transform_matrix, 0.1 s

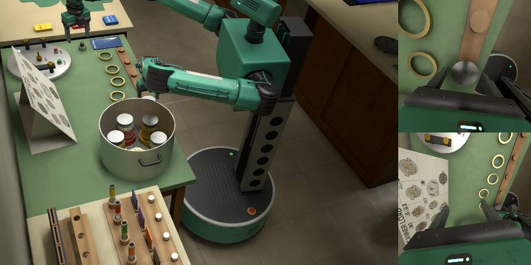R 751 -257 345, 0 0 -100, -87 -50 0, 79. L 448 -174 38, 0 0 -100, -96 -27 0, 84. Base. Camera 698 1337 1392, -24 -66 -71, -97 22 12
right matrix: 0.499 -0.867 -0.003 0.751 -0.867 -0.499 -0.003 -0.257 0.001 0.004 -1.000 0.345; gripper: 0.079
left matrix: 0.274 -0.962 0.002 0.448 -0.962 -0.274 0.001 -0.174 0.000 -0.002 -1.000 0.038; gripper: 0.084
base: 0.000 0.000 0.000

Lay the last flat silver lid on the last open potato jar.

right matrix: 0.499 -0.867 -0.003 0.751 -0.867 -0.499 -0.005 -0.257 0.003 0.005 -1.000 0.345
left matrix: 0.274 -0.962 0.003 0.447 -0.962 -0.274 0.001 -0.175 0.000 -0.003 -1.000 0.037; gripper: 0.063
